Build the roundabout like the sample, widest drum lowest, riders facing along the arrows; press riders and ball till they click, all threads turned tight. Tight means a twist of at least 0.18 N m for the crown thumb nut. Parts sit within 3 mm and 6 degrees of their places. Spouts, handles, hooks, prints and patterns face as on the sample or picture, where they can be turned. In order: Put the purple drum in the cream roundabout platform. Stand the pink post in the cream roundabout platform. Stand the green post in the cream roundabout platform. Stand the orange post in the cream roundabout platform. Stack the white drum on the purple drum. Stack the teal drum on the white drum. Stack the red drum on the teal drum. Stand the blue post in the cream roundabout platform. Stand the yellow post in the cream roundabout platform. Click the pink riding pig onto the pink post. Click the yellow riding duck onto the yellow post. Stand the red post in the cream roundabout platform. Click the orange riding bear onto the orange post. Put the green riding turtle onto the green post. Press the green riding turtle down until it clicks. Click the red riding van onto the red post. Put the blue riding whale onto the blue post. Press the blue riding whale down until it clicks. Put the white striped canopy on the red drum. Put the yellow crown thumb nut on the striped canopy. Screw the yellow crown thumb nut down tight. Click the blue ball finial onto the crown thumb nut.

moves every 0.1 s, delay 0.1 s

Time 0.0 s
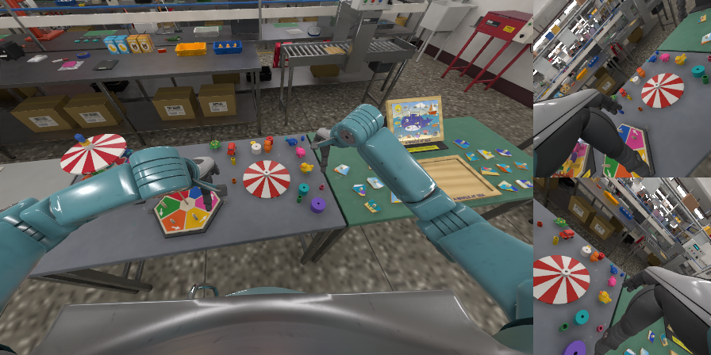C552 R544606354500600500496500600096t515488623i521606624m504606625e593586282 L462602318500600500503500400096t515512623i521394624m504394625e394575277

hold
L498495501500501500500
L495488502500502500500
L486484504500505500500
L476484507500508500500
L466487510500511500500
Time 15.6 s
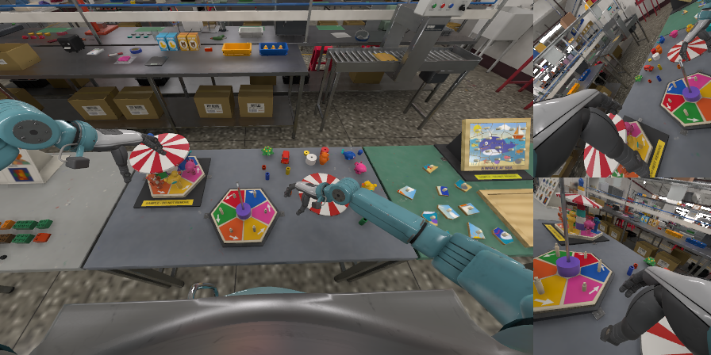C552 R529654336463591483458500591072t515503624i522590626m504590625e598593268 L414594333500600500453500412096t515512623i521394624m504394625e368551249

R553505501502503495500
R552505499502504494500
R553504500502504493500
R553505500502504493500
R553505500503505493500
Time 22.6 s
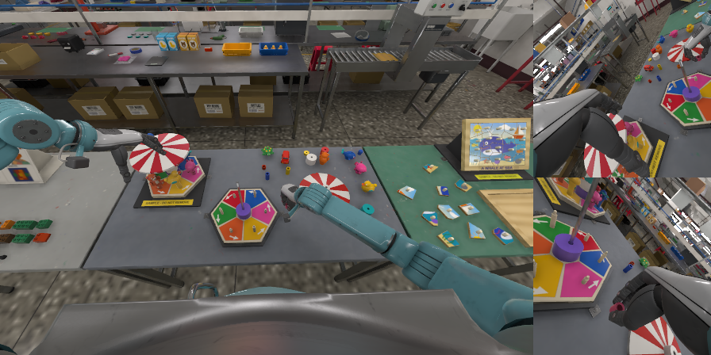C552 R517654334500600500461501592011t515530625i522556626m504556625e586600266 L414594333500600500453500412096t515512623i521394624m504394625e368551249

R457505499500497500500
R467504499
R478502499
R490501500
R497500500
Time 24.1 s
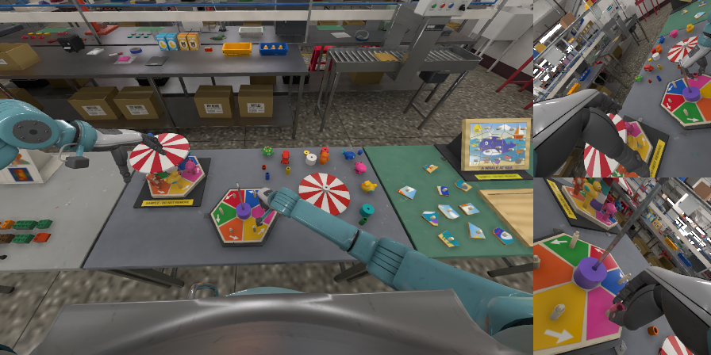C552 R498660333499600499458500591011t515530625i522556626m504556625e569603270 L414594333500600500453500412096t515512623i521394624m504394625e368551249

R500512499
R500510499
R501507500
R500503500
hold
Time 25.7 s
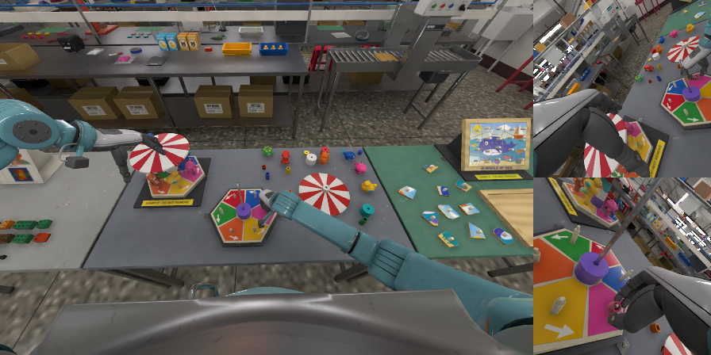C552 R501661333499600500457500590026t515524625i522565626m504565625e571603269 L414594333500600500453500412096t515512623i521394624m504394625e368551249

R544492496500497500500t500499500e543489495
R549494495500497500500e546487492
R551496495500496500500
R552497495500496500500
R552498495499496500500
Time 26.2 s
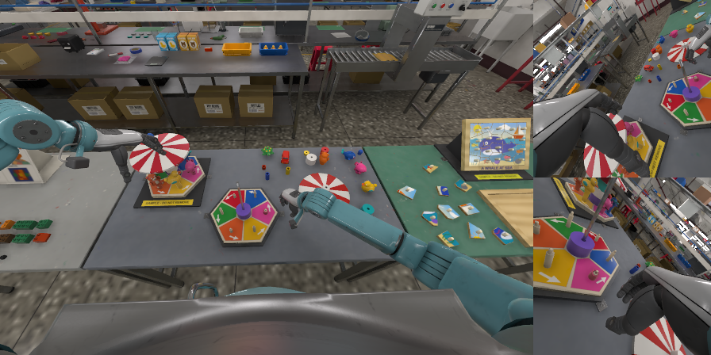C552 R524656331499600500452499588039t515519625i521574625m504574625e593598265 L414594333500600500453500412096t515512623i521394624m504394625e368551249

R552498495499496500500
R552497495500496500500
R551498495500497500500
R551498495500497500500
R552498495500496499500
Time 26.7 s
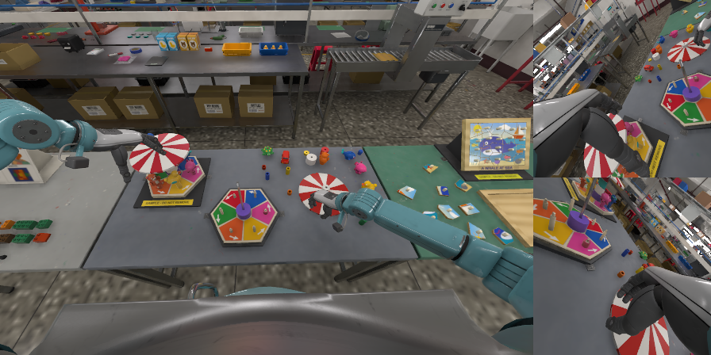C552 R552655328499600500446500584039t515519625i521574625m504574625e614584258 L414594333500600500453500412096t515512623i521394624m504394625e368551249

R553498496500496499500
R552499495499496500500
R551499495499496500500
R550501495500496500500
R545504496500497500500
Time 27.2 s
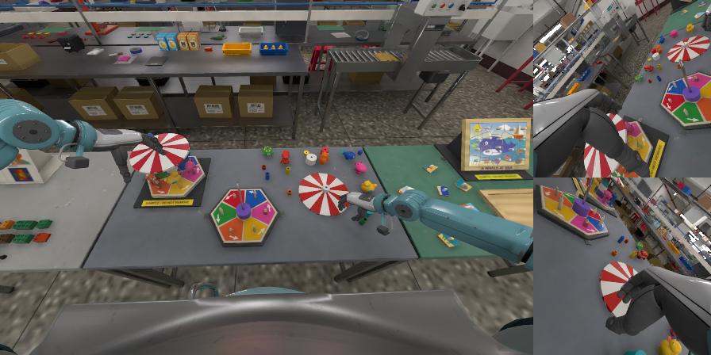C552 R580654325500600500440500580039t515520625i521574625m504574625e626568255 L414594333500600500453500412096t515512623i521394624m504394625e368551249

R537508497500497500500
R524511497
R512512498500498500500
R504508499
hold
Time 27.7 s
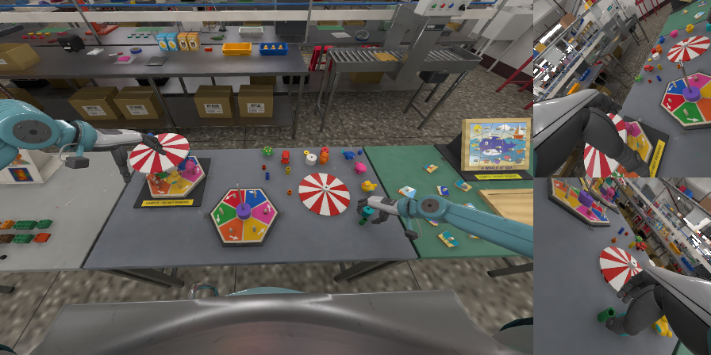C552 R597658324500600500436500577039t515519625i521574625m504574625e627566252 L414594333500600500453500412096t515512623i521394624m504394625e368551249

hold
hold
R500510500t500507500i500496500m500495500
R501518499
R500517499t500507500i500496500m500495500
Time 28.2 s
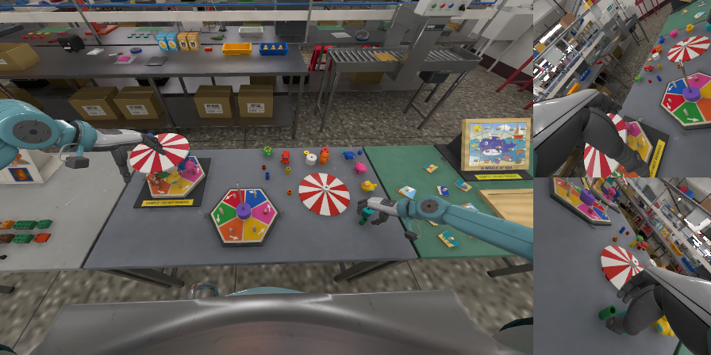C552 R597661324500600500436500577037t515521625i521573625m504573625e626568252 L414594333500600500453500412096t515512623i521394624m504394625e368551249

R500511500t500506500i500496500m500495500
R500506500t500505500i500496500m500495500
Rt500505500i500496500m500495500
R500500500t500505500i500496500m500495500
Rt500505500i500496500m500495500
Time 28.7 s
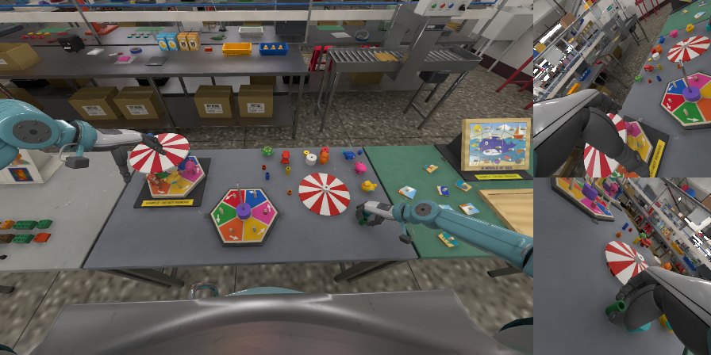C552 R598666323500600500436500577020t515530625i521567625m504565625e624573253 L414594333500600500453500412096t515512623i521394624m504394625e368551249

Rt500505500i500496500m500495500
Rt500501499i500496500m500499499
Rt500505498i500499499m500499499
Rt500510497i500497499m500498499
R500499500t501512496i500495498m500496498
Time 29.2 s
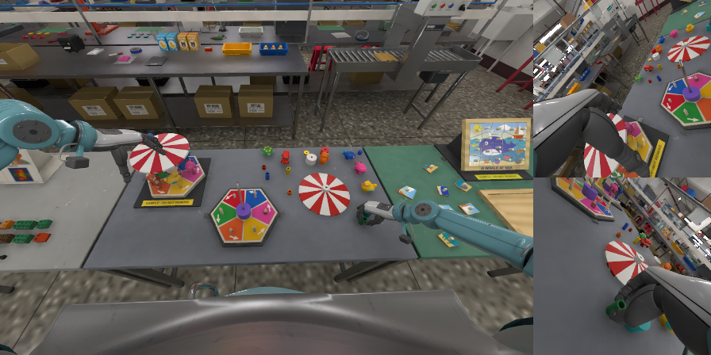C552 R597666323500600500436500577014t515533625i521563625m504561625e624572253 L414594333500600500453500412096t515512623i521394624m504394625e368551249

R499490500t501509498i500495499m500496499
R497480500t501507498
R485475497
R471475495e509477503
R459481492
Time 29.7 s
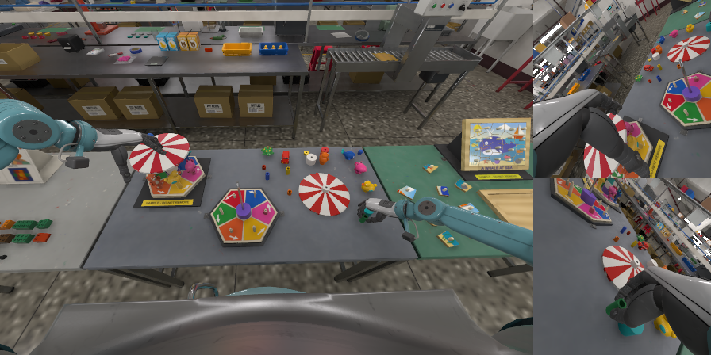C552 R595659323500600500436500577012t516535624i521564625m504561626e627567252 L414594333500600500453500412096t515512623i521394624m504394625e368551249

R451487491t500510497i499494498
R447492490t500511497i499493498m500496498
R446494490
R446495490
R446494490t501509497i500494498
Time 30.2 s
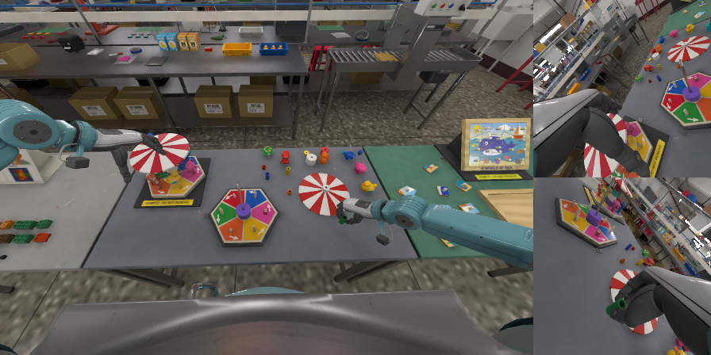C552 R569652318500600500436500576012t515535624i521563625m504561625e626568254 L414594333500600500453500412096t515512623i521394624m504394625e368551249

R446494490
R446495490t501507498i500495499m501497499
R446495491
R446495490
R445495490i499495498
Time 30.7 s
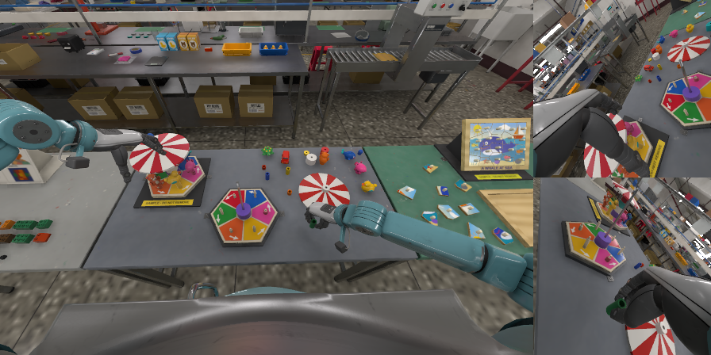C552 R539649313500600500436500577012t515535624i522563625m504561625e615584256 L414594333500600500453500412096t515512623i521394624m504394625e368551249

R445495490
R445494491
R445494494
R445495498e452518515
R446495504e451513518
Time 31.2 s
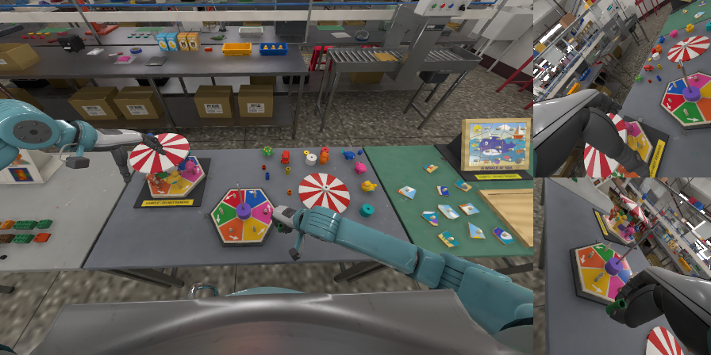C552 R510646308500600500436500577012t515535624i521563625m504561625e593599261 L414594333500600500453500412096t515512623i521394624m504394625e368551249

R447494511e449507519
R447494516e448502519
R449495521t501510497i500494499e449497520
R452496526t501511496i499493498e450492520
R453496529m500496498e451486521
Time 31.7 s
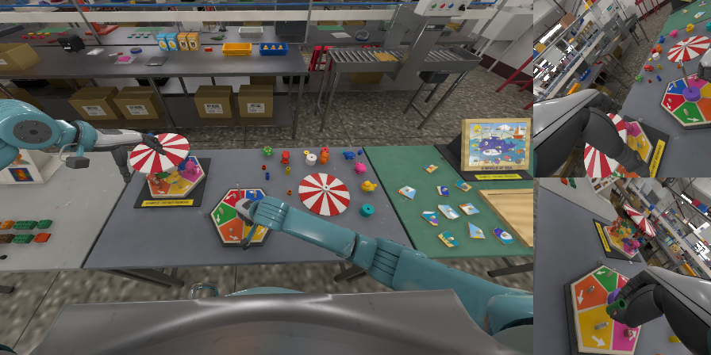C552 R481644314500600500436500577012t515535624i521563625m504561625e565602272 L414594333500600500453500412096t515512623i521394624m504394625e368551249

R454497530e455477526
R458501527e460472528
R464505524t501511497e464471523
R476510517e473478514
R487512510e484486508
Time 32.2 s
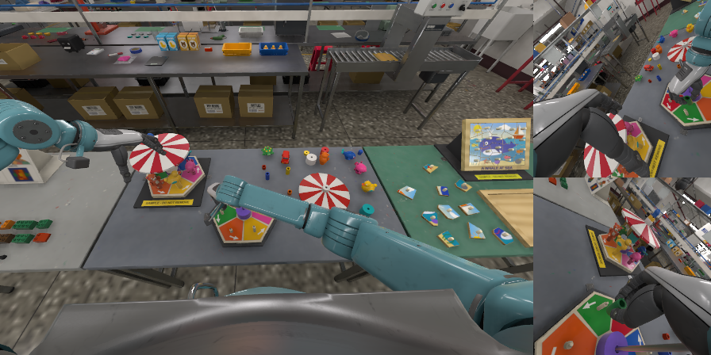C552 R457644329501600500436501577011t515535624i521563625m504560625e541590284 L414594333500600500453500412096t515512623i521394624m504394625e368551249

R496509505e493493504
hold
hold
hold
R500500500
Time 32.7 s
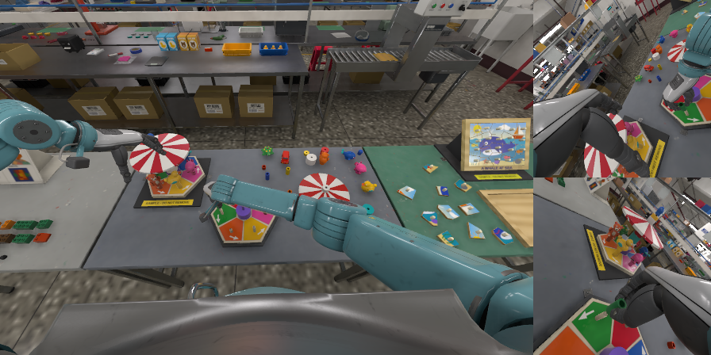C552 R454647332500600500436500577011t515535624i521563625m504560625e536586286 L414594333500600500453500412096t515512623i521394624m504394625e368551249

hold
R501501499
R502502498e502499503
R501505499e501497504
R500508500e499497503
R500512500e497497502
R500514500e496496501
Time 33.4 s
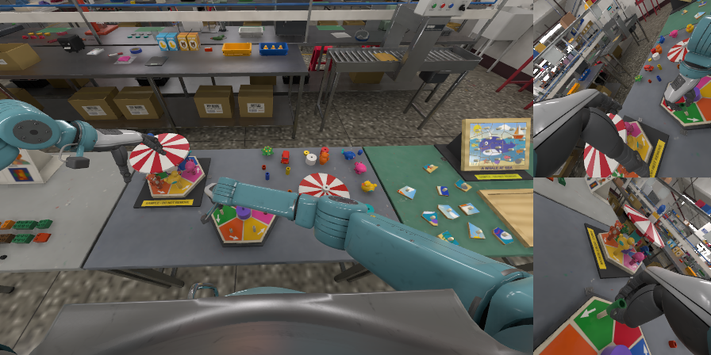C552 R454649331500600500436500577011t515535624i521563625m504560625e537585287 L414594333500600500453500412096t515512623i521394624m504394625e368551249

R500516500e494499498
R500518500
R500517500
R500514500
R500511500
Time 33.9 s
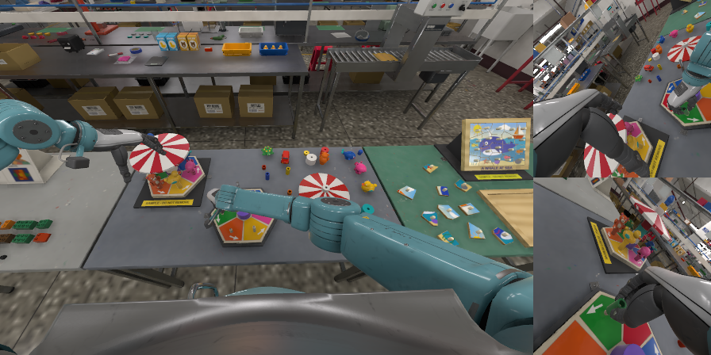C552 R454658331500600500436500577011t515535624i521563625m504560625e533585286 L414594333500600500453500412096t515512623i521394624m504394625e368551249

R500507500t500509497m501498499
R500503500t500507498i500495499m501498500
R500501500
hold
hold
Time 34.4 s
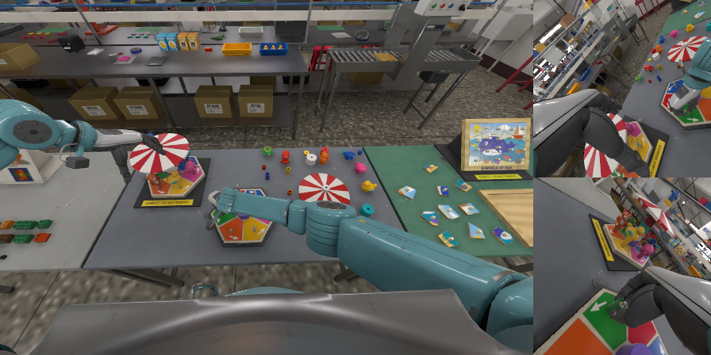C552 R454661331500600500436500577012t515535624i521563625m504561626e531586284 L414594333500600500453500412096t515512623i521394624m504394625e368551249

R500501500t500504499i500497499m500499499
Rt500501500i500499500m500500499
Rt500499500i500501500m500501500
R500500500t500499500i500502500m500502500
R500498500t500498500i500503500m500503501
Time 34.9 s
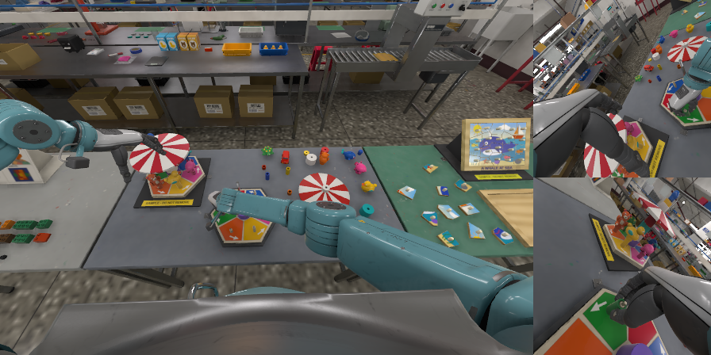C552 R454661331500600500436500577014t515533625i521564625m504561625e531586284 L414594333500600500453500412096t515512623i521394624m504394625e368551249

R500495500t500497500i500503500m500503500
R500488500t500491500i500508500m500508500
R500479500t501488500i500510500m500510500
R500468500i500507500
R501459501499501500500i500502500m500504500e515488517
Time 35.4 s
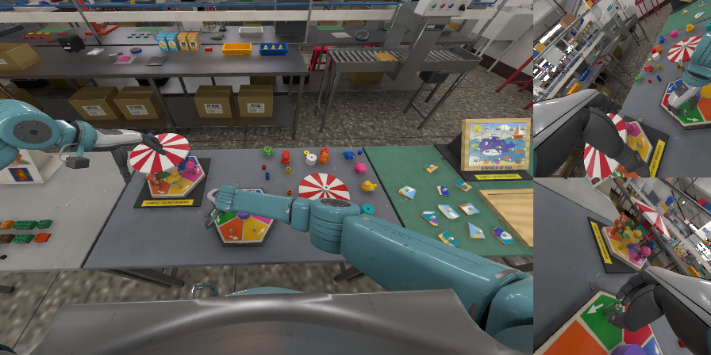C552 R454656331500600500436500577030t515525625i521572625m504570626e534585286 L414594333500600500453500412096t515512623i521394624m504394625e368551249

R505454506499502500500e516478524
R511455513500503500500e517477523
R521472524500504500500e518484517
R530493534499504500500e519493510
R537508536500504500500e521502503
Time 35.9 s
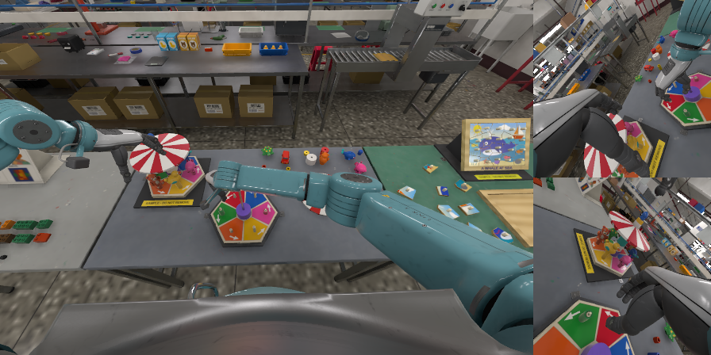C552 R459635337500600500439500579039t515520625i521574625m504574626e544577296 L414594333500600500453500412096t515512623i521394624m504394625e368551249

R542515531500504500500
R546519524500504500500
R548519519500505500500
R550519514500505500500
R551518511500504500500
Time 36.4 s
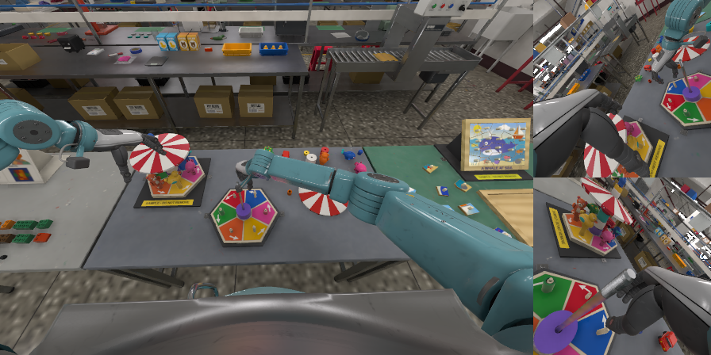C552 R482643352499600499446500584039t515520625i521574625m504574626e558579297 L414594333500600500453500412096t515512623i521394624m504394625e368551249

R551518509501504499500e535503495
R551519507500504499500
R551519508500505500500
R549520507500505500500
R543522506500504500500
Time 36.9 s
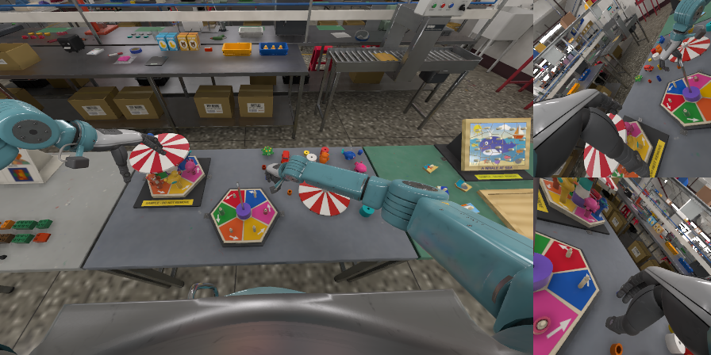C552 R510652357500600500453500588039t515520625i521574625m504574626e576581293 L414594333500600500453500412096t515512623i521394624m504394625e368551249

R535523505500503500500
R522521503500502500500
R511516502500502500500
R504509501
hold
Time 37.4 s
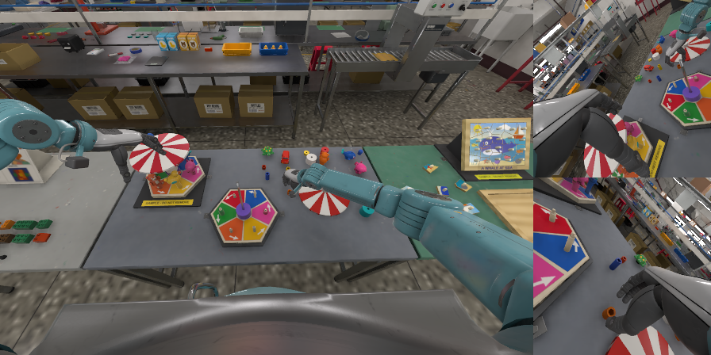C552 R526663360500600500458500591039t515520625i521574625m504574626e581584289 L414594333500600500453500412096t515512623i521394624m504394625e368551249

hold
hold
R500508499t500507500i500495500m500494500
R500515499
R499514499i500495500m500494500
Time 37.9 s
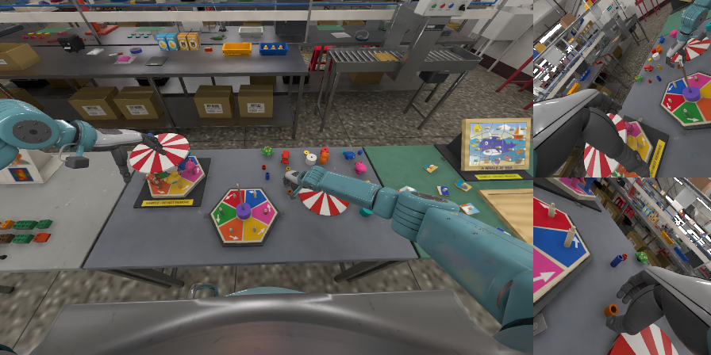C552 R526667359500600500458500591033t515523625i521572625m504571626e580585289 L414594333500600500453500412096t515512623i521394624m504394625e368551249

R499509500t500505500i500495500m500494500
R500505500t500505500i500495500m500494500
Rt500505500i500495500m500494500
Rt500505500i500495500m500494500
Rt499505500i500495500m500494500
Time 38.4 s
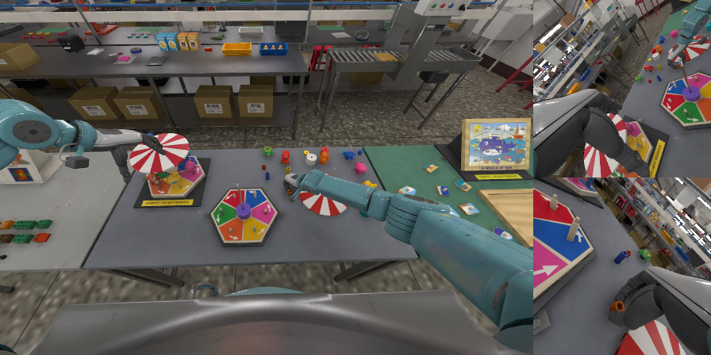C552 R526670359500600500458500591017t516531625i521564625m504562626e577586289 L414594333500600500453500412096t515512623i521394624m504394625e368551249

R500500500t499505500i500495500m500494500
Rt500503499i500498499m500499499
Rt501508497i499496498m500498498
Rt501512496i499494498m500497498
R500499499t501513496i499492498m500496498
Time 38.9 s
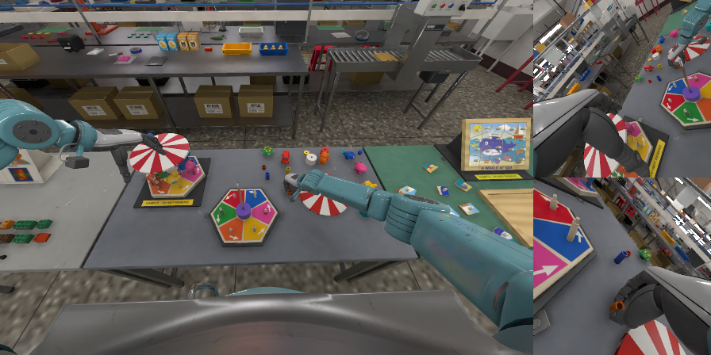C552 R526670359500600500458500591012t515533625i521562625m504559625e577586289 L414594333500600500453500412096t515512623i521394624m504394625e368551249

R497491495
R494483490e515496498
R490480479e519497495
R484480468
R479482459
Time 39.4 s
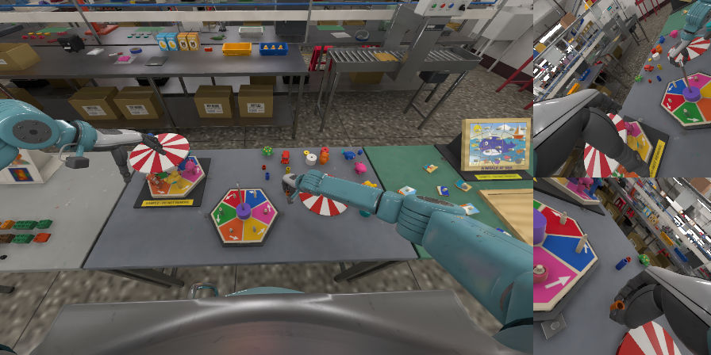C552 R523663352500600500458500591011t515533624i521562626m504558625e582586287 L414594333500600500453500412096t515512623i521394624m504394625e368551249

R476483455
R475484453
R475485452
R474486452e496510491
R471485454
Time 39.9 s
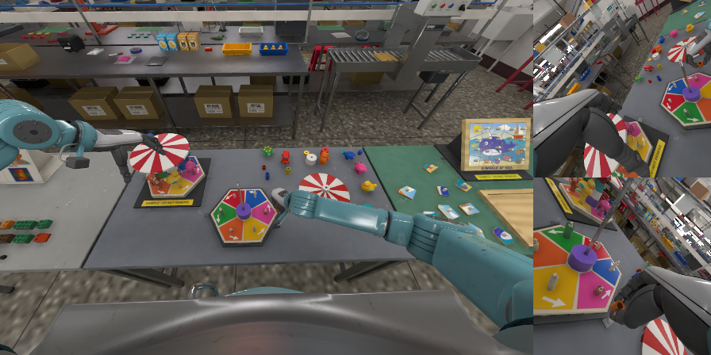C552 R510654328500600500458500591011t515533624i521562626m504558625e587591279 L414594333500600500453500412096t515512623i521394624m504394625e368551249

R465485459
R459485466
R453485478
R448487489500500499500e451505508
R446493500e447500510
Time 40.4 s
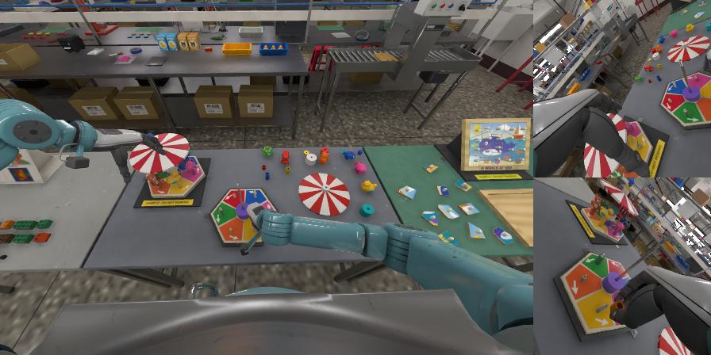C552 R488646310500600500458500591011t515533624i521562626m504558625e575597277 L414594333500600500453500412096t515512623i521394624m504394625e368551249

R448500506e448497507
R458514507
R471525505
R485526502e484499498
R495521501e494496504
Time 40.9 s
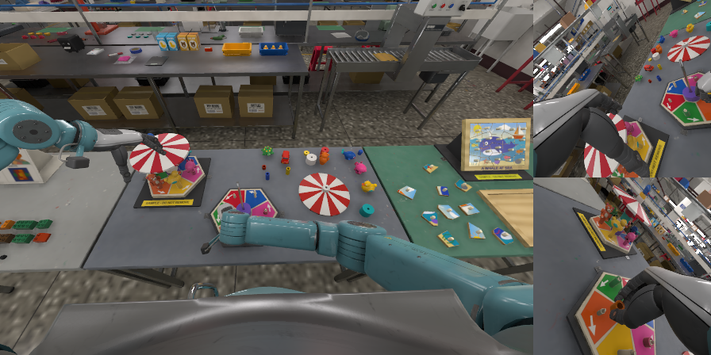C552 R466652312501600500458501591011t516533624i521562626m504558625e550597279 L414594333500600500453500412096t515512623i521394624m504394625e368551249

R499511501e499497504
R500504501
hold
R501500500
hold
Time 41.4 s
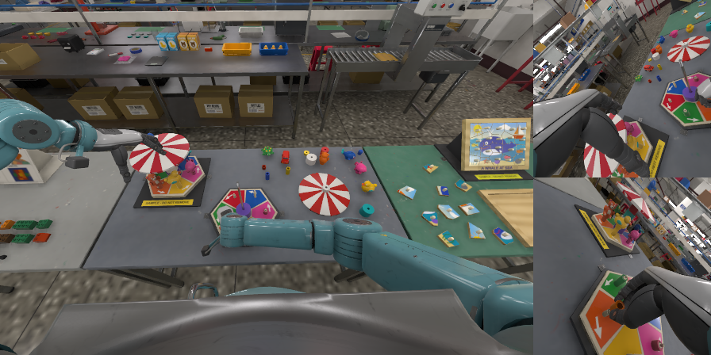C552 R466656313501600500458500591011t515533624i521562626m504558625e548596280 L414594333500600500453500412096t515512623i521394624m504394625e368551249

R501502499500500502500
R500503499499499503500
R500505499
R500507500
R500510500
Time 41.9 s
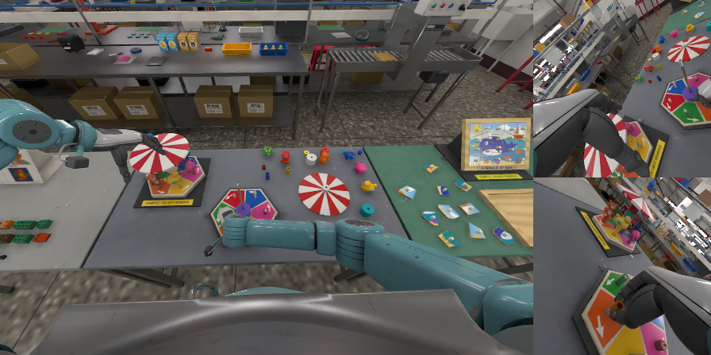C552 R466658312498600499458500591011t515533624i521562626m504558625e549597279 L414594333500600500453500412096t515512623i521394624m504394625e368551249

R500512500
R500512500
R500512500
R500509499
R501506500t500512497i500491497
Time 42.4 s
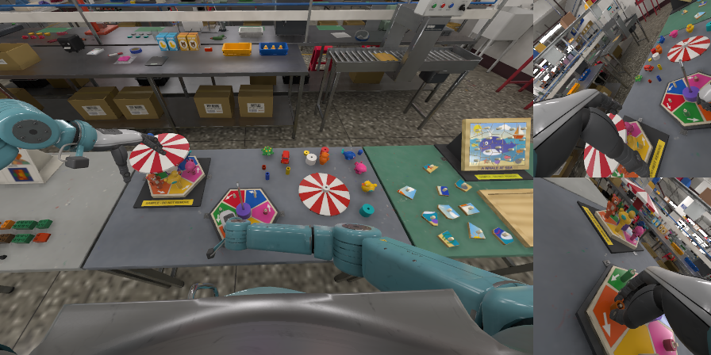C552 R466664312498600499457500591011t516534624i521562626m504558625e548598277 L414594333500600500453500412096t515512623i521394624m504394625e368551249

R500503500
hold
R500500500t500508498i499494498m500498500
Rm500498499
Rt500506498i500495498m500498499
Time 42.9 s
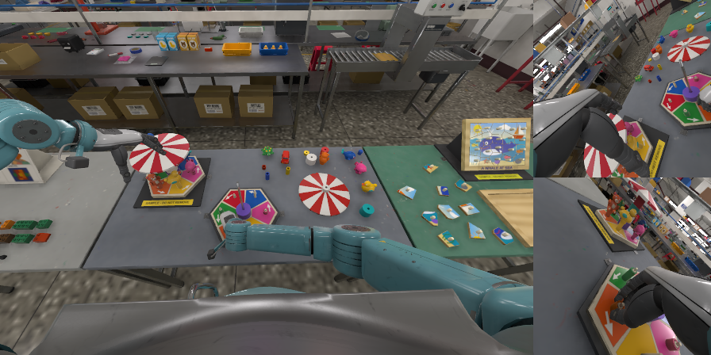C552 R466665312498600499457500591012t515533625i521561626m504559626e547598277 L414594333500600500453500412096t515512623i521394624m504394625e368551249

R500501500t500502499i500498499m500499499
Rt500499500i501500500m500500499
Rt500499500i500501500m500501500
R500499500t500499500i500502500m500502500
R500498500t500498500i500503500m500503500
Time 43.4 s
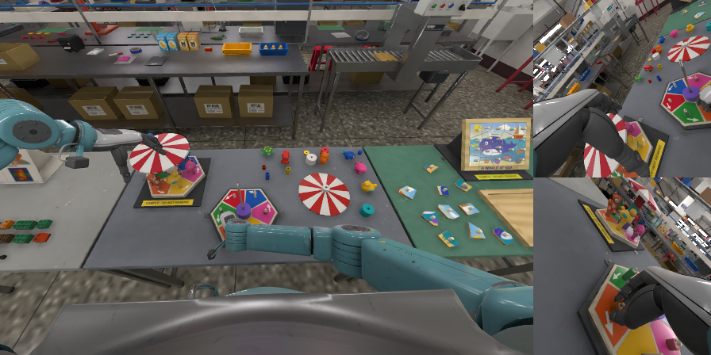C552 R466665312498600499457500591015t515532625i522563625m504560625e547598277 L414594333500600500453500412096t515512623i521394624m504394625e368551249

R500495500t500495500i500506500m500507500
R501488500t500492500i500508500m500509500
R502480500500501500500i500505500
R509472501500504500500e512495508
R517467500500507500500t501499500e518496509
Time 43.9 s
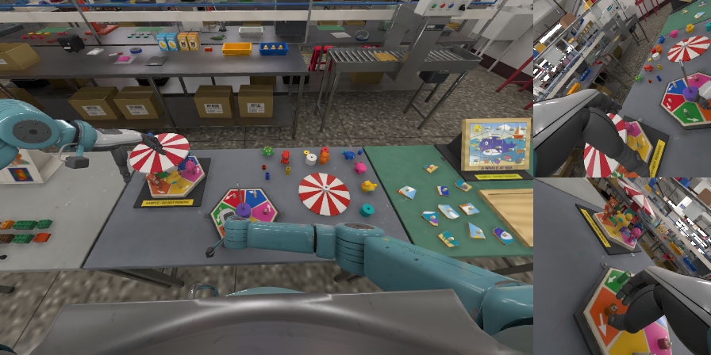C552 R466658312498600499459500591031t514524625i522571625m504569625e549598278 L414594333500600500453500412096t515512623i521394624m504394625e368551249

R529466501500510500500e525498507
R537466502500511499500e530498504
R542467504500511499500e531497503
R543469506500511499500e531495503
R542470511500512499500e529493505
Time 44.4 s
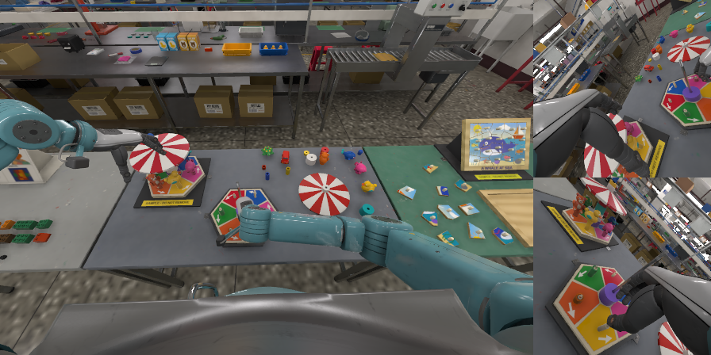C552 R484640314498600500476499597032t515524625i522571625m504570625e563596281 L414594333500600500453500412096t515512623i521394624m504394625e368551249

R540469515499512499500
R538469520499512499500
R536468523500511499500
R535468525500511499500
R534469527500511499500
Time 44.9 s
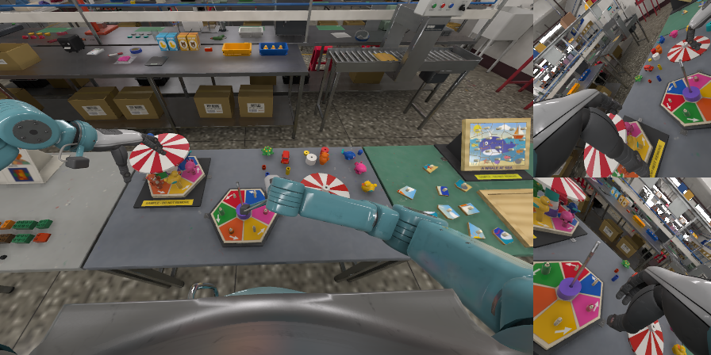C552 R505623323498600500497500600032t515524625i522571625m504570625e576591284 L414594333500600500453500412096t515512623i521394624m504394625e368551249

R533469528500512500500e514483512
R532468529500512500500e513481512
R532468529500511499500e511482511
R533469528500511499500e510482510
R535472528500512499500
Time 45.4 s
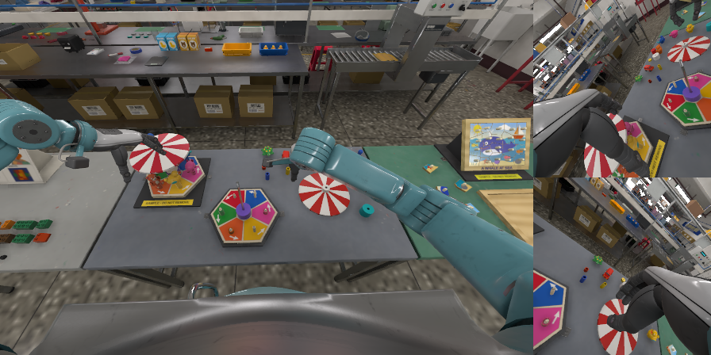C552 R523606339499600500519500598032t515524625i522571625m504570625e584582290 L414594333500600500453500412096t515512623i521394624m504394625e368551249

R536474529500512500500
R538479529500511500500
R540484528500511499500
R538490525500510499500
R534496521500508500500
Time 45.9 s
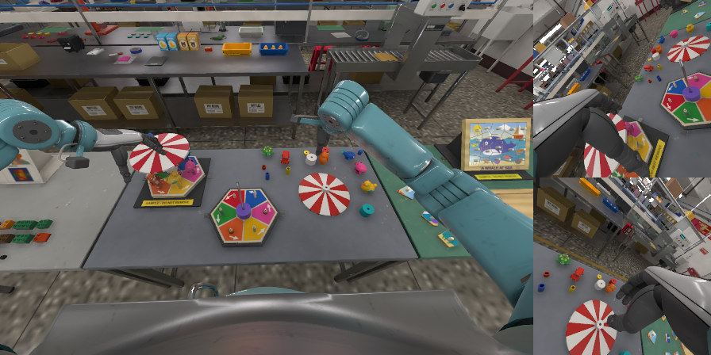C552 R544594354500600500539500592032t515524625i522571625m504570625e590574293 L414594333500600500453500412096t515512623i521394624m504394625e368551249

R526500516500506500500
R517501510501505499500
R509501505
hold
R500501500500500500500
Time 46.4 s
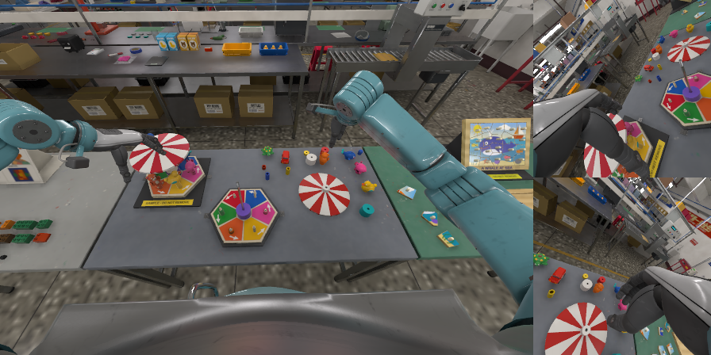C552 R554594360500600500547500588032t515524625i522571625m504570625e593572292 L414594333500600500453500412096t515512623i521394624m504394625e368551249

hold
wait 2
B499498502
B497491509
B494482518
B491473528
